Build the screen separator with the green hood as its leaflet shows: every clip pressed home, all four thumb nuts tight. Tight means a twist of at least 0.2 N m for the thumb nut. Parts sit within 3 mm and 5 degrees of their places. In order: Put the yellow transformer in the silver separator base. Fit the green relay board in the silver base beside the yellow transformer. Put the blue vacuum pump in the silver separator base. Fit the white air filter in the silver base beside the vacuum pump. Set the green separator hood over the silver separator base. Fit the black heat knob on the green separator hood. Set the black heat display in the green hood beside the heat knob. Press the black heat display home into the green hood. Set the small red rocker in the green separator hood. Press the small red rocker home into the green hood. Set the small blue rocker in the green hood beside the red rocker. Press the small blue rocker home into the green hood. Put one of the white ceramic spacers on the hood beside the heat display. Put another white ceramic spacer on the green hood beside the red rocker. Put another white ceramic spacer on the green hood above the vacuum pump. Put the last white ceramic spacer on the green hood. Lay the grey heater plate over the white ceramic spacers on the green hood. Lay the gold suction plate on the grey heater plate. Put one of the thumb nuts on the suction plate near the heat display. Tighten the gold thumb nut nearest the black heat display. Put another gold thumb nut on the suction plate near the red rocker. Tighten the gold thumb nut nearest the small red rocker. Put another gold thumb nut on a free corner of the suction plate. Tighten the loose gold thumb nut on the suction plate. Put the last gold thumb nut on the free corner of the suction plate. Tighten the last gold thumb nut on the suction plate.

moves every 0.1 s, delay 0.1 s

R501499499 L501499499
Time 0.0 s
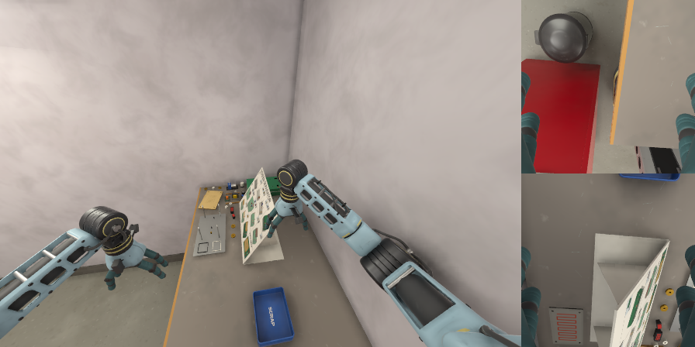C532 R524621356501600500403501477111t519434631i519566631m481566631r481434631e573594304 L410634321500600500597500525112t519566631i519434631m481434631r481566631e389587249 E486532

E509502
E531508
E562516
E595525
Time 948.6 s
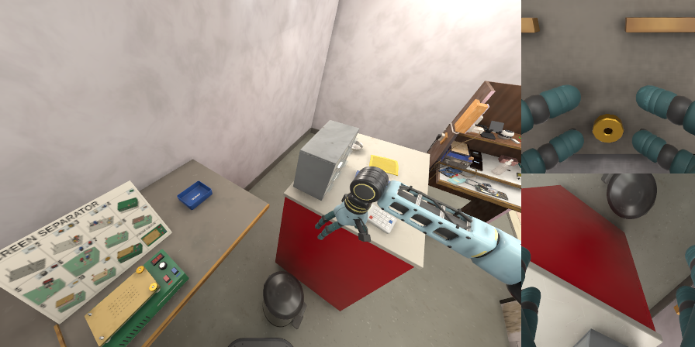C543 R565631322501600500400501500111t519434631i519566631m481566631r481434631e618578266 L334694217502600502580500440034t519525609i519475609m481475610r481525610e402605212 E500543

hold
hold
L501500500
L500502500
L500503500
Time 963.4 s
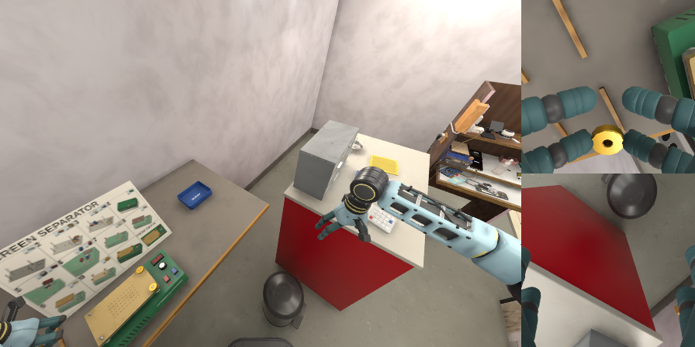C543 R565631322501600500400501500111t519434631i519566631m481566631r481434631e618578266 L357664259499600501583500555015t519516608i519485607m481482609r481518609e425621224 E500543

L507499512500478500500
L507500512500478500500
L506500512500478500500
L506500512500478500500
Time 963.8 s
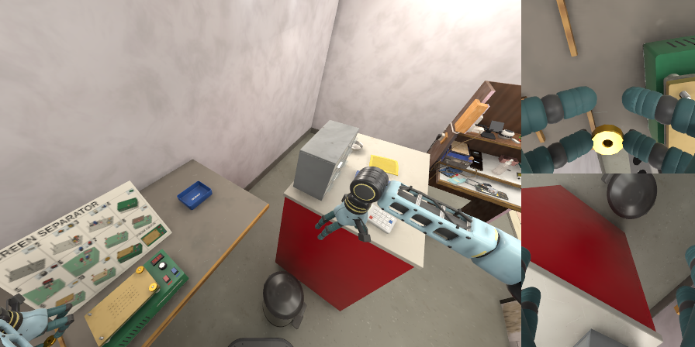C543 R565631322501600500400501500111t519434631i519566631m481566631r481434631e617578266 L359664262499600501569500572015t519516608i519485607m481482609r481518609e427622229 E500543

L506499512500478500500
L507500513500478500500
L510502514500478500500
L512503514500477500500
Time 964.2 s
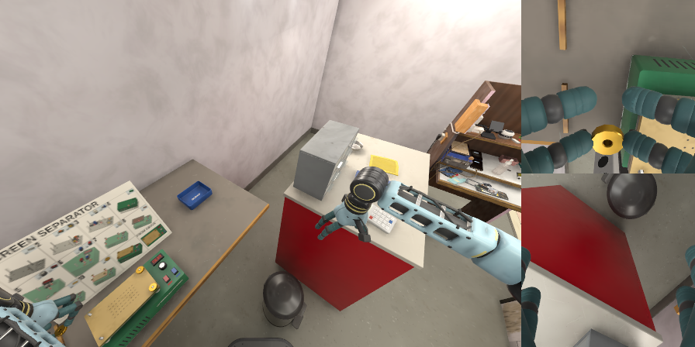C543 R565631322501600500400501500111t519434631i519566631m481566631r481434631e618578266 L362664267499600500549500587015t519516608i519485607m481482609r481518609e430623235 E500543

L512503515500477500500
L512503515500476500500
L510502514500478500500
L507502509500484500500
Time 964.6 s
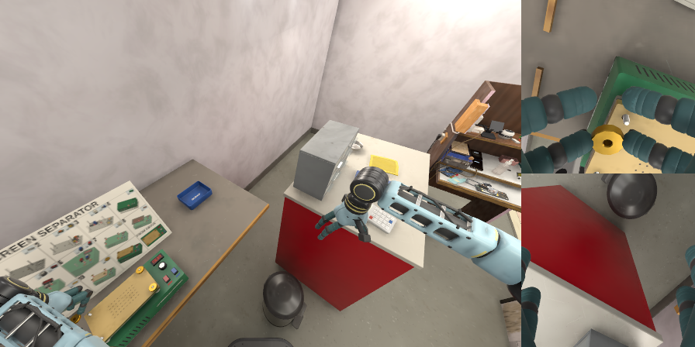C543 R565631322501600500400501500111t519434631i519566631m481566631r481434631e617578266 L365666272499600500525500597015t519516608i519485607m481482609r481518609e434623241 E500543

hold
L501500501
hold
hold
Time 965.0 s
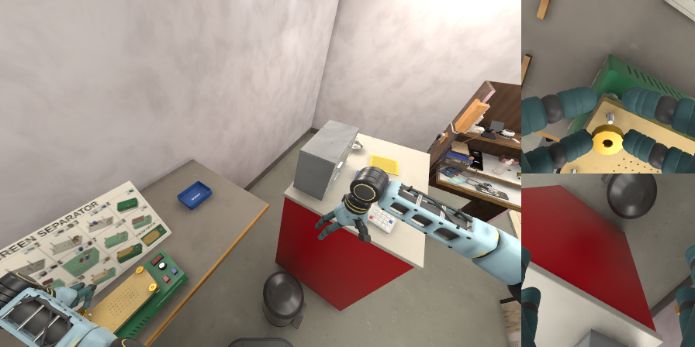C543 R565631322501600500400501500111t519434631i519566631m481566631r481434631e618578266 L367666274499600500514500599015t519516608i519485607m481482609r481518609e436623244 E500543

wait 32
L501503500
L502506501
L502508501
L502508500
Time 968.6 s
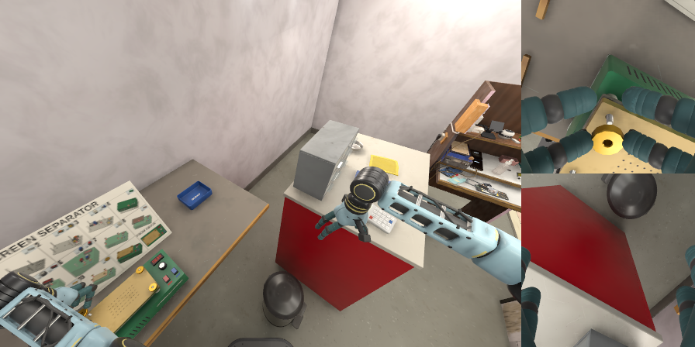C543 R565631322501600500400501500111t519434631i519566631m481566631r481434631e618578266 L367667274499600500515500599015t519516608i519485607m481482609r481518609e436623244 E500543

hold
hold
hold
L500500499
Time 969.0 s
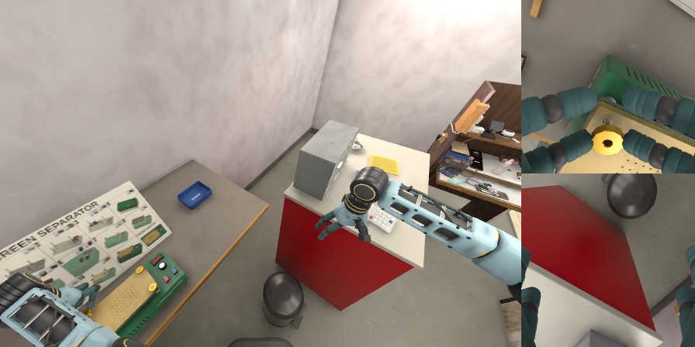C543 R565631322501600500400501500111t519434631i519566631m481566631r481434631e617578266 L367669274499600500515500599015t519516608i519485607m481482609r481518609e437623244 E500543

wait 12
L500500499
hold
L500501499
L500502499
hold
hold
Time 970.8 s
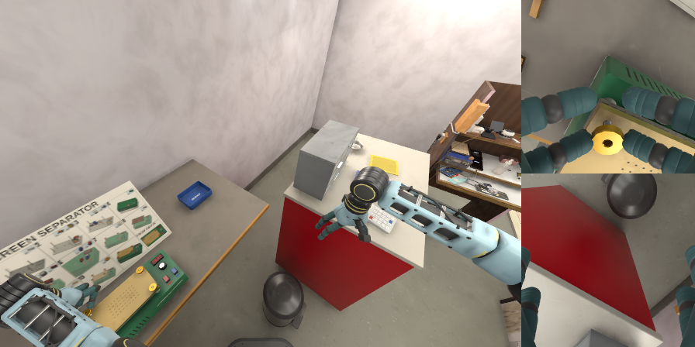C543 R565631322501600500400501500111t519434631i519566631m481566631r481434631e617578266 L367669274499600500515500599015t519516608i519485607m481482609r481518609e437623244 E500543

L501501499
L501502499
hold
L500502499
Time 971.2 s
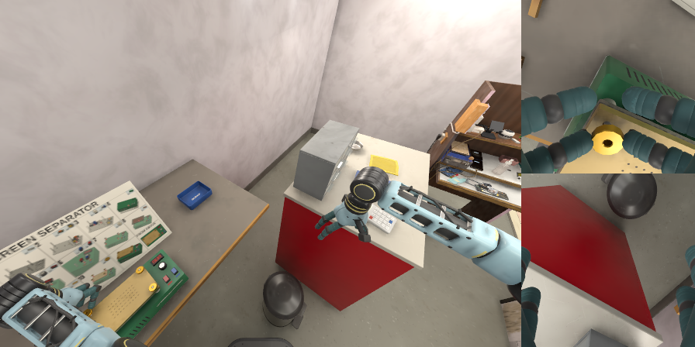C543 R565631322501600500400501500111t519434631i519566631m481566631r481434631e617578266 L367670274499600500515500599015t519516608i519485607m481484608r481516608e437623244 E500543

Lt500498500i500501500m500503499r500497499
L500500499
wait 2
Lt500499500i500502500m500503500r500497500
hold
Lt500499500
L500500499t500499500i500501500m500503499r500497499
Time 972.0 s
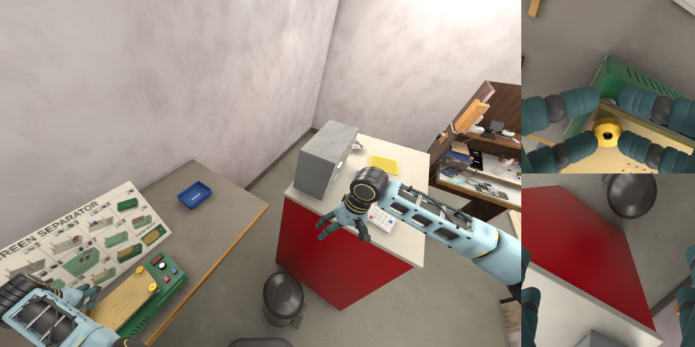C543 R565631322500600500400500500111t519434631i519566631m481566631r481434631e617578266 L367670274499600500515500599009t519513607i519488607m481485608r481514608e437623244 E500543

Lt500499500i500501500m500504499r500496499
Lt500499500
Lt500499500i500501500
Lt500499500i500501500
Lt500501500i500499500m500503499r500497499
Lt500505501i500495501m500499500r500502500
Lt500509502i500490502m500494501r500507501
Lt500509502i500490502m500492501r500508501
Lt500506501m500491501r500508501
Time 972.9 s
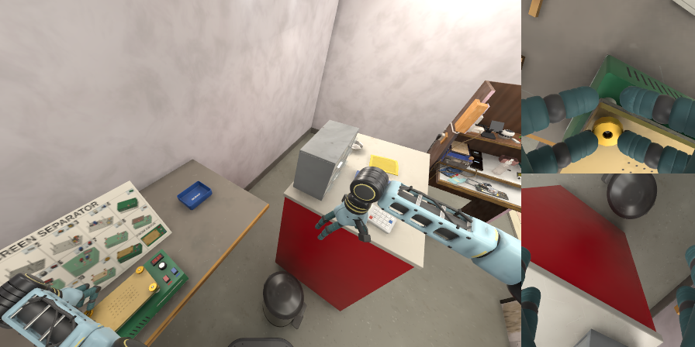C543 R565631322501600500400501500111t519434631i519566631m481566631r481434631e617578266 L367670274499600500515500599019t519518609i519483608m481483608r481517609e437623244 E500543

Lm500495500r500504500
Lm500498500
hold
L500500499500500501500
L500501499501500504500
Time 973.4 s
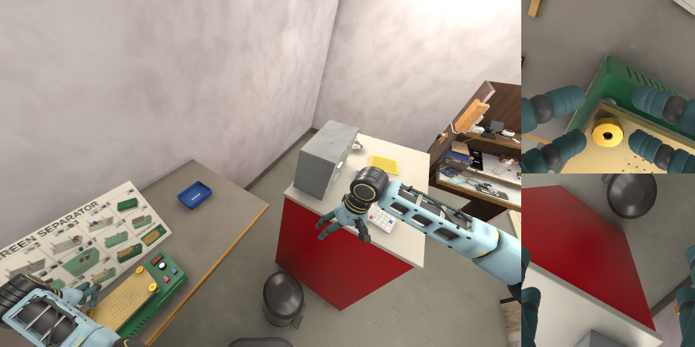C543 R565631322501600500400501500111t519434631i519566631m481566631r481434631e617578266 L367670274499600500515500599028t519522609i519478609m481477609r481523609e437623244 E500543

L499502499502499506500
L500503499502499507500
L500502499501500506500
L500502499501500504500
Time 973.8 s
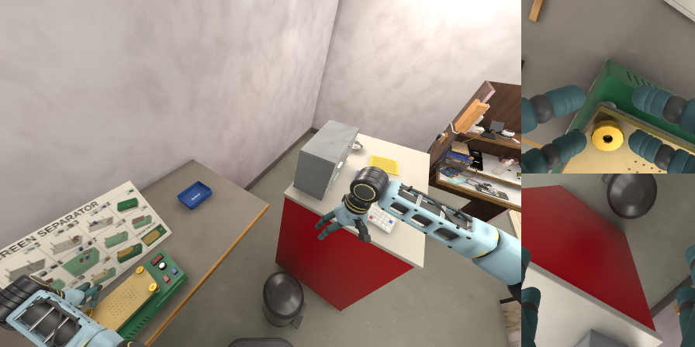C543 R565631322501600500400501500111t519434631i519566631m481566631r481434631e618578266 L367671274494600501514500599028t519522609i519478609m481477609r481523609e440623243 E500543

hold
hold
hold
hold
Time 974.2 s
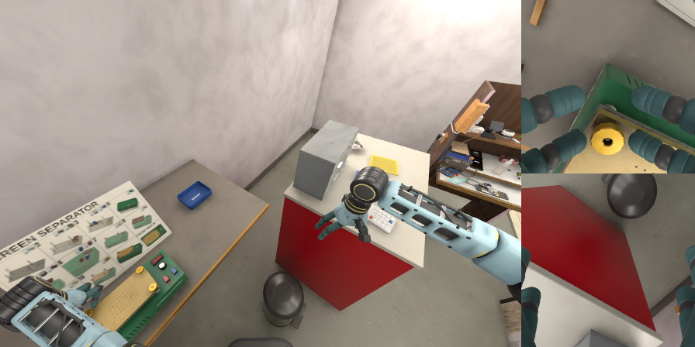C543 R565631322501600500400501500111t519434631i519566631m481566631r481434631e617578266 L367671274490599502514500599028t519522609i519478609m481477609r481523609e441623242 E500543

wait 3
L499500499
hold
hold
L500500499
hold
hold
Lt500495500i500505500m500510500r500495500
hold
Lt500495500i500505500m500505500r500495500
Lt500495500i500505500m500499500r500495500
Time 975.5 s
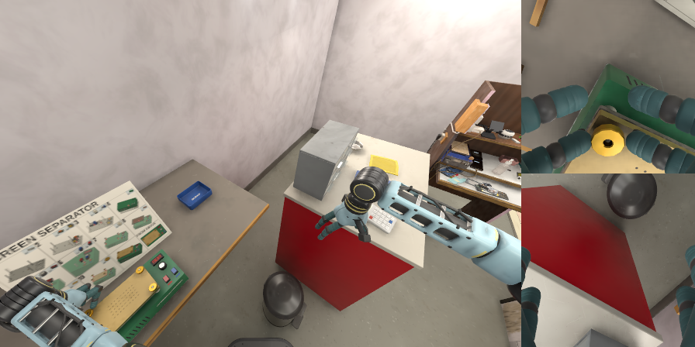C543 R565631322501600500400501500111t519434631i519566631m481566631r481434631e617578266 L367671274490599502514500599020t519518609i519482609m481483610r481519609e441623242 E500543

Lt500499500i500501500m500501499r500499500
Lt500499498i500502498m500505497r500497498
Lt500499498i500503497m500508496r500495497
Lt500498498
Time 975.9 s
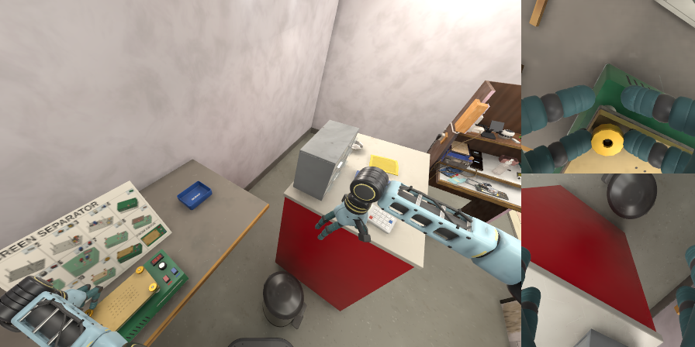C543 R565631322501600500400501500111t519434631i519566631m481566631r481434631e617578266 L367671274490599502514500599015t519516608i519484608m481482609r481518609e441623242 E500543

hold
hold
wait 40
L500500500500505500500
L501500502500515500500
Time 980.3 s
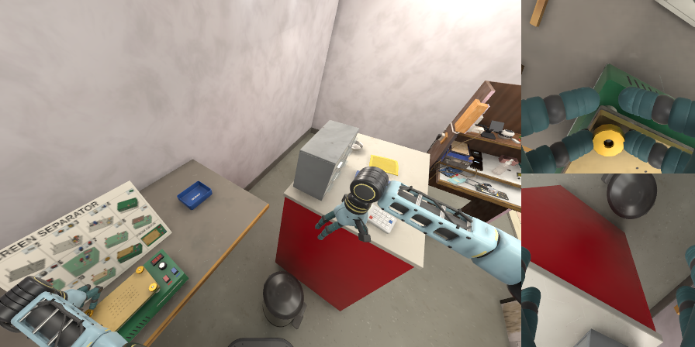C543 R565631322501600500400501500111t519434631i519566631m481566631r481434631e617578266 L367671274490599502514499599011t519514607i519487606m481483609r481518609e441623242 E500543

L502500504500529500500
L503500506500544500500
L505500507500555500500
L507500508500561500500
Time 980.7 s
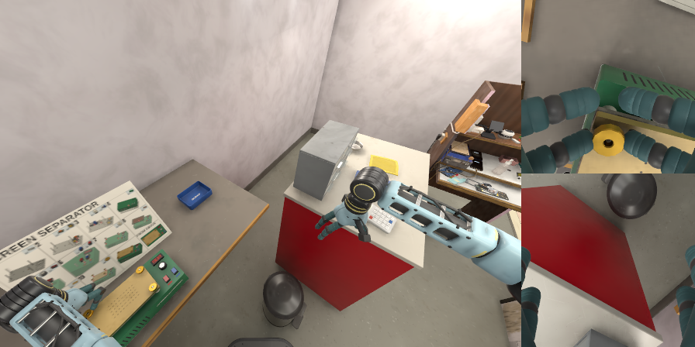C543 R565631322501600500400501500111t519434631i519566631m481566631r481434631e617578266 L367671275491599504540500592011t519514607i519487606m481483609r481518609e439624239 E500543

L509500507500563500500e479497468
L510500505500564500500
L510499503500564500500r500496497
L511499501500564499500
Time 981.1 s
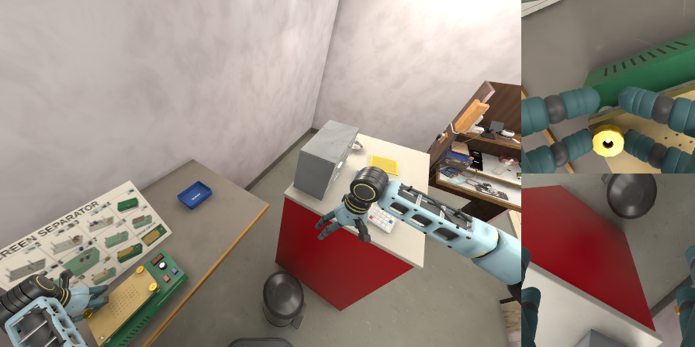C543 R565631322501600500400501500111t519434631i519566631m481566631r481434631e618578266 L370671278496600509593501537011t519514607i519487606m481483609r481518609e432622227 E500543

L511499499500563499500
L511499497500563499500
L510499495500564499500
L510499494500564499500
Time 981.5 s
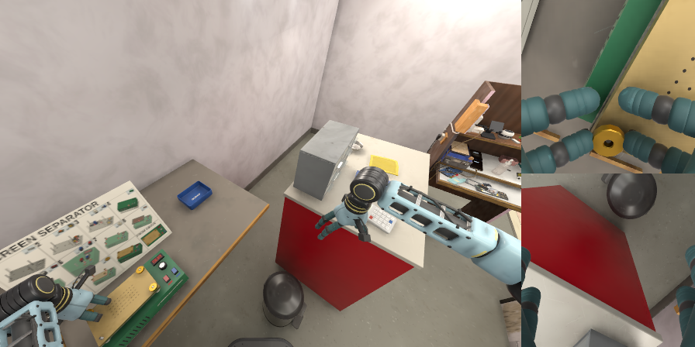C543 R565631322501600500400501500111t519434631i519566631m481566631r481434631e618578266 L373671278502600509597501475011t519514607i519487606m481483609r481518609e426620220 E500543

L509499492500564499500
L508499491500564499500
L506499489500564500500
L504499488500564500500
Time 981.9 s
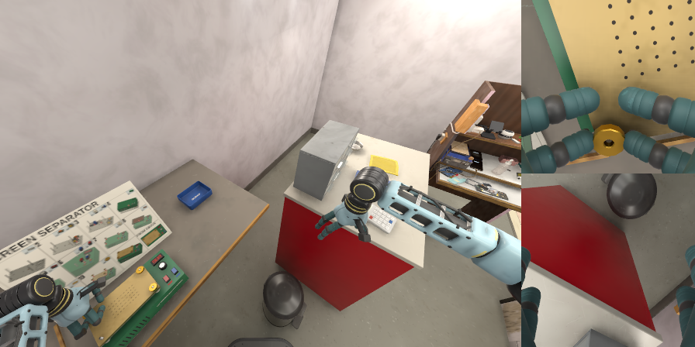C543 R565631322501600500400501500111t519434631i519566631m481566631r481434631e618578266 L376671276508600504549500413011t519514607i519487606m481483609r481518609e415613211 E500543

L502499488500563500500
L500499488500563499500
L498499488500564499500
L496499488500564499500
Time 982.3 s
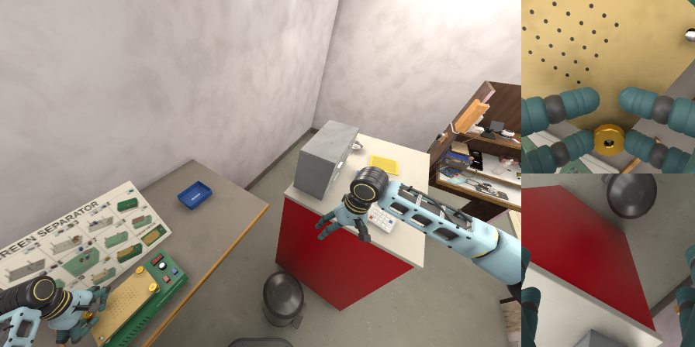C543 R565631322501600500400501500111t519434631i519566631m481566631r481434631e618578266 L376671273509600498479500402011t519514607i519487606m481484609r481518609e406605206 E500543

L495499489500564500500
L493499490500563500500
L492499492500564500500
L490499494500564500500
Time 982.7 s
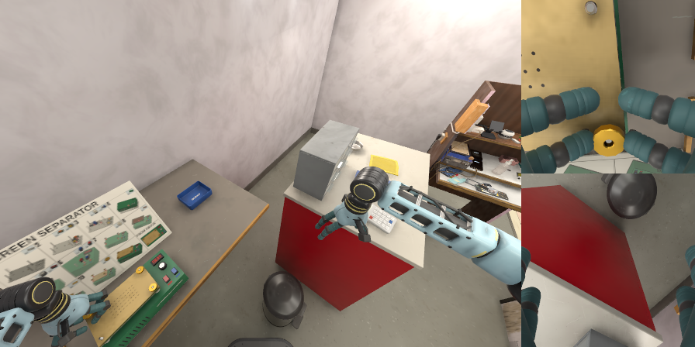C543 R565631322501600500400501500111t519434631i519566631m481566631r481434631e618578266 L375671270506600493425500433011t519514607i519487606m481484609r481518609e399599204 E500543

L490499496500564500500
L489499498500564501500
L489499500500564501500
L490499502500564501500e487484504
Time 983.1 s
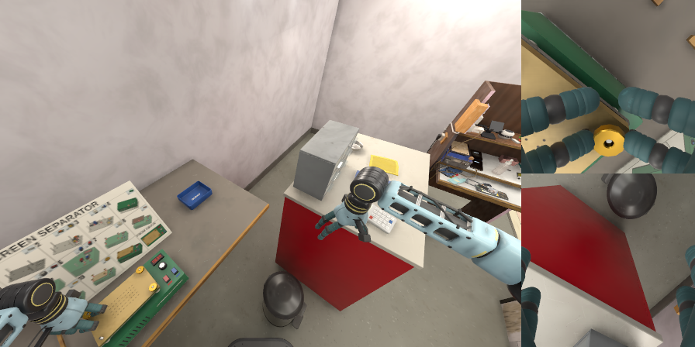C543 R565631322501600500400501500111t519434631i519566631m481566631r481434631e618578266 L372671269500600491400500499011t519514607i519487606m481483609r481518609e392590204 E500543

L491499503500558500500e494492502
L493499503500548500500
L495499503500534500500
L497499501500520500500
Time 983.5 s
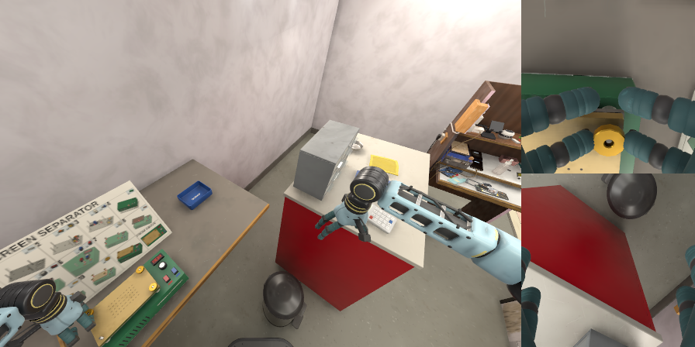C543 R565631322501600500400501500111t519434631i519566631m481566631r481434631e618578266 L369671270494600493424500565011t519514607i519487606m481483609r481518609e388585206 E500543

hold
hold
hold
hold
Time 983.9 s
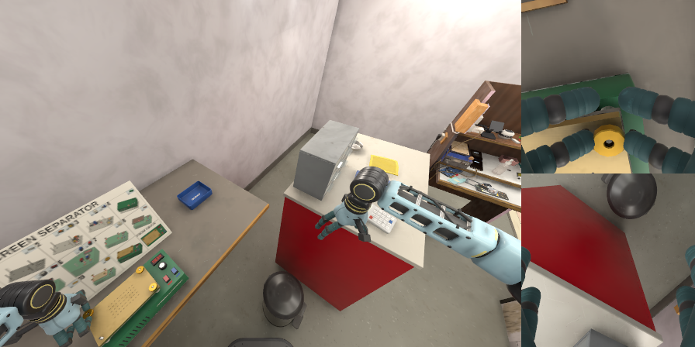C543 R565631322501600500400501500111t519434631i519566631m481566631r481434631e617578266 L368671270493600494433500574011t519514607i519487606m481483609r481518609e388585206 E500543

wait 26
Lt500501501i500499501m500505497
Lt500504501i500496502m500501498r500499499
Lt500507502i500492503m500496500r500503500
Lt500508501i500491502m500494499r500504500
Lt500505501m500495500r500504500
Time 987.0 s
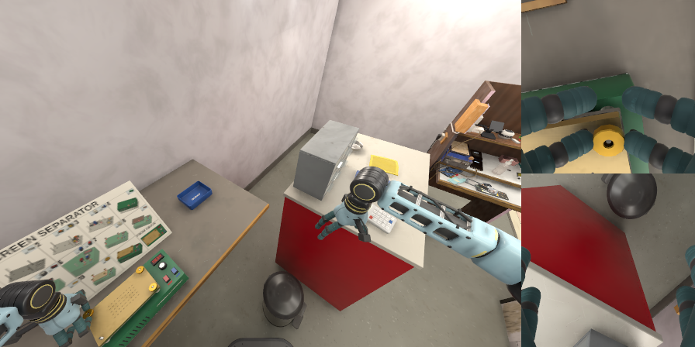C543 R565631322501600500400501500111t519434631i519566631m481566631r481434631e618578266 L368671270493600494432500574017t519517608i519484608m481482609r481519609e388585206 E500543

L501500499
L502500499500495500500m500499500r500501500
L503499498500484500500
L505499496500468500500
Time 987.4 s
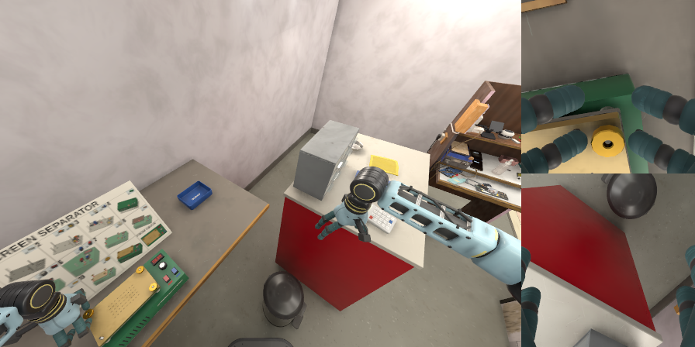C543 R565631322501600500400501500111t519434631i519566631m481566631r481434631e618578266 L368671271493600494432500573029t519522609i519477609m481477609r481523609e388585206 E500543

L508499494500451500500e516521495
L510500494500438500500
L512500496500430500500
L513500499500427500500
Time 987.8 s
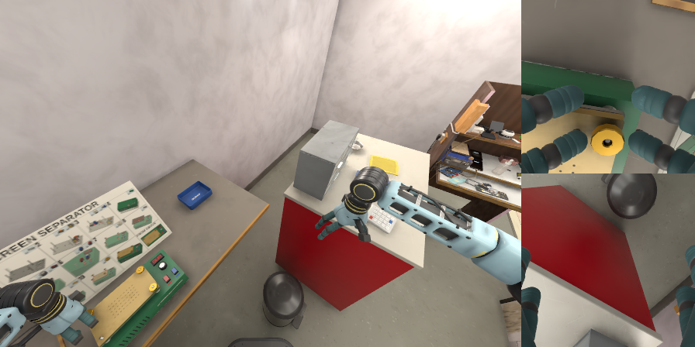C543 R565631322501600500400501500111t519434631i519566631m481566631r481434631e618578266 L371671269497600491403500525029t519522609i519477609m481477609r481523609e394592204 E500543

L513500501500427500500
L513500503500427500500
L512500505500426500500
L510500507500426500500
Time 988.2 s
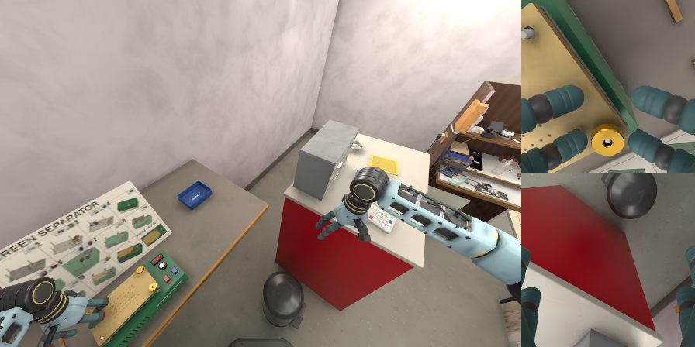C543 R565631322501600500400501500111t519434631i519566631m481566631r481434631e618578266 L374671270505600492416500446029t519522609i519477609m481477609r481523609e402602205 E500543

L508500509500426500500e532530513
L505499511500426500500
L503500511500426500500
L500500511501426500500
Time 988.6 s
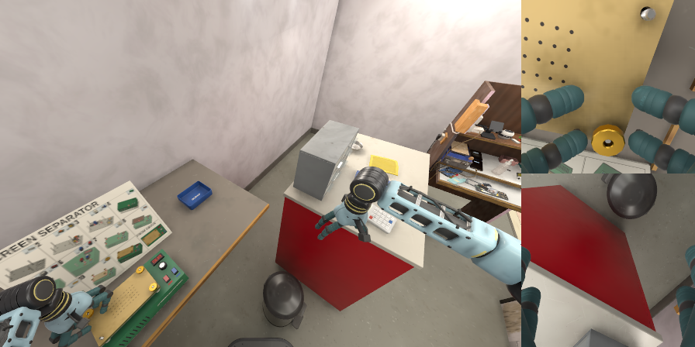C543 R565631322501600500400501500111t519434631i519566631m481566631r481434631e618578266 L376671273508600497473500404029t519522609i519477609m481477609r481523609e410609208 E500543

L498501510501427500500
L495500509501427500500
L494500508500427500500
L492500507500426500500
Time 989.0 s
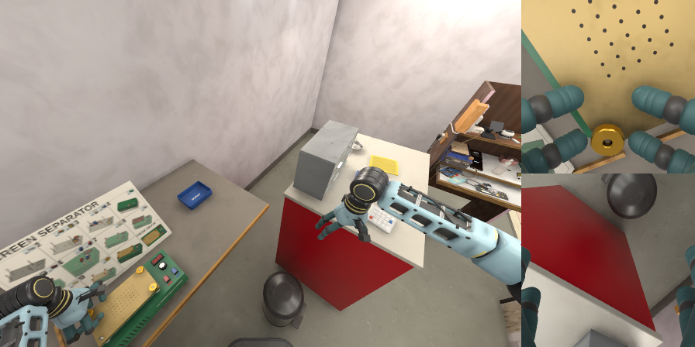C543 R565631322501600500400501500111t519434631i519566631m481566631r481434631e617578266 L375672276508600505553500415029t519522609i519477609m481477609r481523609e420617214 E500543

L490500505500426500500
L489500503500426500500
L489500500500426500500
L489500498500426500500
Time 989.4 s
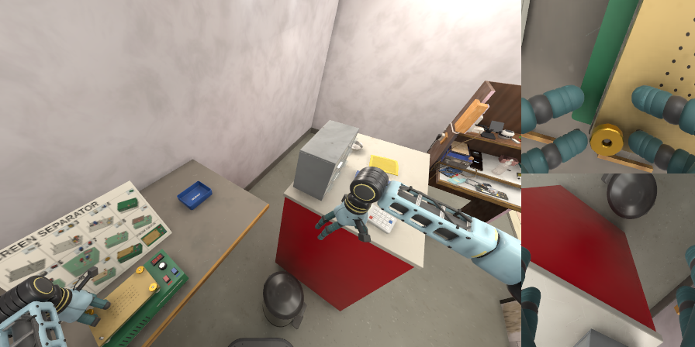C543 R565631322501600500400501500111t519434631i519566631m481566631r481434631e617578266 L372672278501599510600500492029t519522609i519477609m481477609r481523609e432622227 E500543

L489500495500426501500
L489500493499426501500
L490499491499427501500
L492499490499432501500
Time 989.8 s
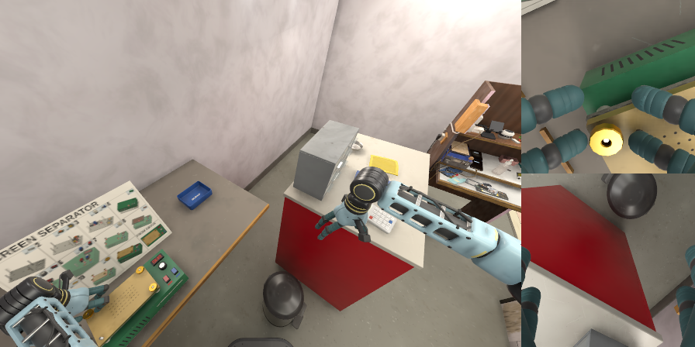C543 R565631322501600500400501500111t519434631i519566631m481566631r481434631e617578266 L368672277494600508573499569029t519522609i519477609m481477609r481523609e439624238 E500543

L495500491499443501500
L497500493499458501500
L498500496499475501500
hold
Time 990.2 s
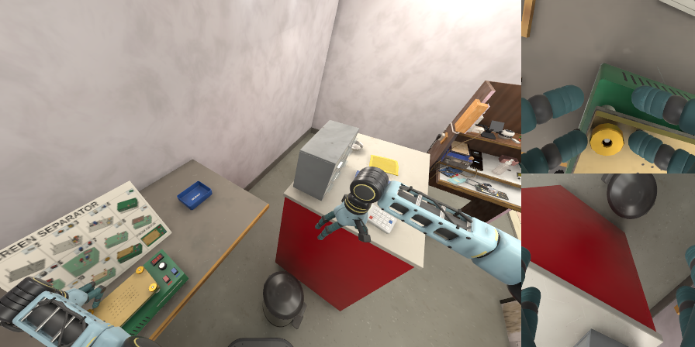C543 R565631322501600500400501500111t519434631i519566631m481566631r481434631e617578266 L367672275491600503524499597029t519522609i519477609m481477609r481523609e443623245 E500543

hold
hold
L500499499
Lt500495500i500505500m500505500r500495500
hold
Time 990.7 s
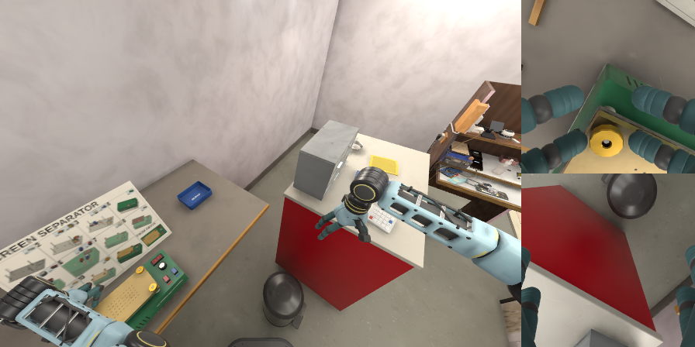C543 R565631322501600500400501500111t519434631i519566631m481566631r481434631e617578266 L367672274490599501514500599029t519522609i519477609m481477609r481523609e443623247 E500543

Lt500495500i500505500m500505500r500495500
Lt500495500i500505500m500499500r500495500
Lt500495500i500505500m500499500r500499500
L500500499t500500499i500500499m500502499r500499499
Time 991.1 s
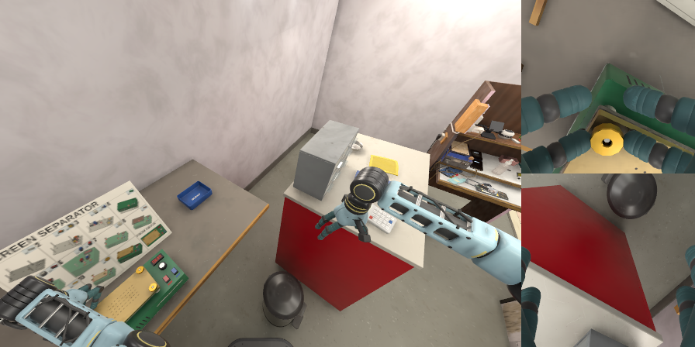C543 R565631322501600500400501500111t519434631i519566631m481566631r481434631e617578266 L367672274490599501514500599016t519515609i519483609m481480610r481518609e443623247 E500543

Lt500500499i500502499m500506498r500497498
Lt500499498i500502498m500507497r500495497
Li500503498m500506497
Lt500499499
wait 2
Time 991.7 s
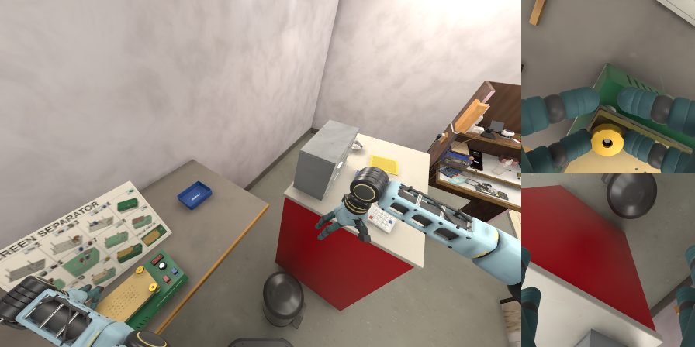C543 R565631322501600500400501500111t519434631i519566631m481566631r481434631e617578266 L367672274490599501514500599010t519513607i519487606m481482609r481517609e443623247 E500543

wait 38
L500500499500501500500
L500499500500509500500
L501498502500520500500
L502498504500536500500
L503499506500549500500
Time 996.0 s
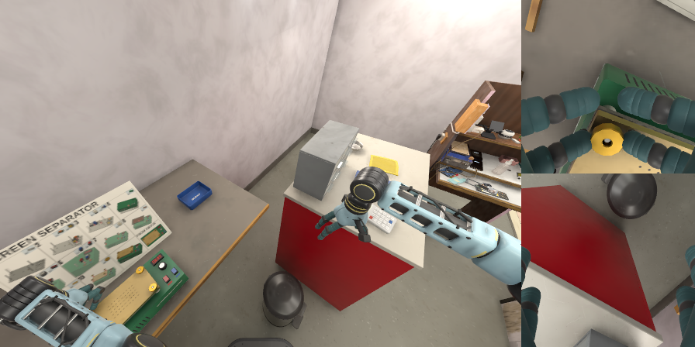C543 R565631322501600500400501500111t519434631i519566631m481566631r481434631e617578266 L367672275490599503532501595010t519513607i519487606m481482609r481517609e442623244 E500543

L505499507500558499500
L507499506500562499500
L508499505501564499500e480500466
L509500504501564499500
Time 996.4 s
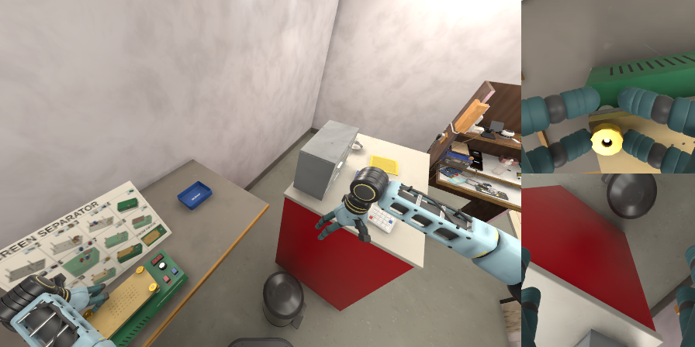C543 R565631322501600500400501500111t519434631i519566631m481566631r481434631e618578266 L369672277494600507584501555010t519513607i519487606m481482609r481517609e438624235 E500543

L510500502501564499500
L510500500500564499500
L511499498500564500500
L511499497500564500500
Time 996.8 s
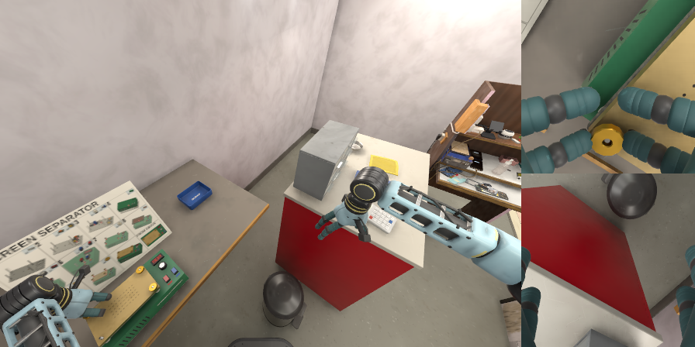C543 R565631322501600500400501500111t519434631i519566631m481566631r481434631e617578266 L372672278500600509599501486010t519513607i519487606m481482609r481517609e431622225 E500543

L510499495500564499500
L509499494500564499500
L508499492500564499500
L507499491500564499500
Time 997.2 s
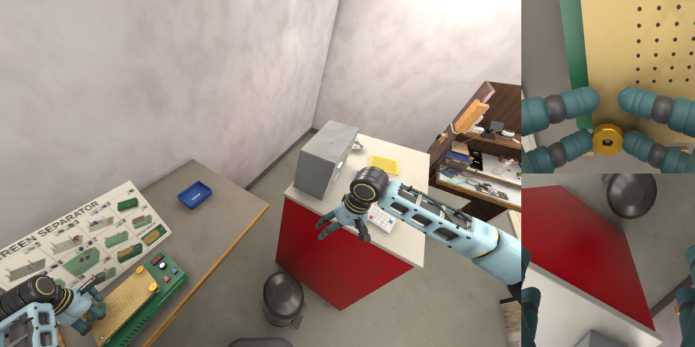C543 R565631322501600500400501500111t519434631i519566631m481566631r481434631e618578266 L375672277506600506565501424010t519513607i519487606m481482609r481517609e422618216 E500543

L505499490500564499500
L503499489500564499500
L501499489500564499500
L500499489500564500500
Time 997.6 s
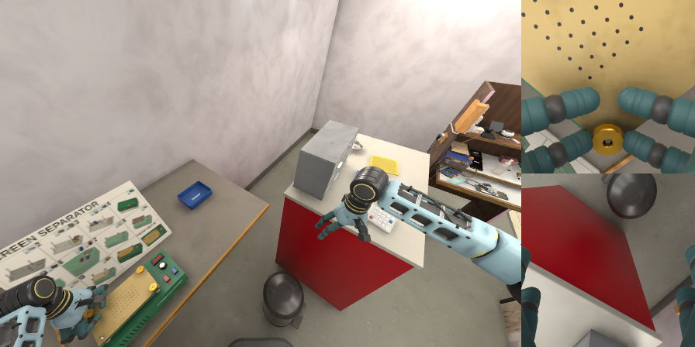C543 R565631322501600500400501500111t519434631i519566631m481566631r481434631e618578266 L376672274509600500499500400010t519513607i519487606m481482609r481518609e413612210 E500543

L498499490500564500500
L496499490499564500500
L495499491499564500500
L493499492499564500500
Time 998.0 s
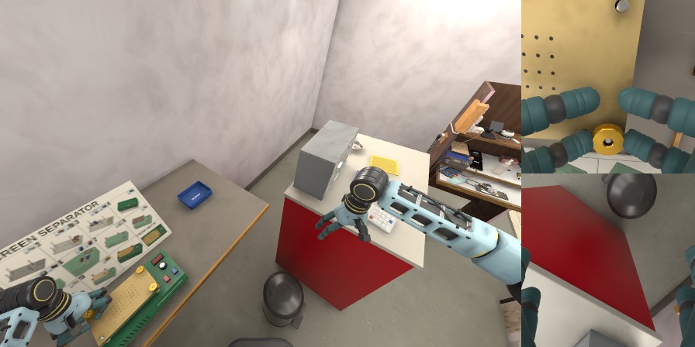C543 R565631322501600500400501500111t519434631i519566631m481566631r481434631e618578266 L375672272507600494440500420010t519513607i519487606m481483609r481518609e406606206 E500543

L492499494500564500500e477476496
L492498495500564500500
L491498497500564500500
L491498498500564500500
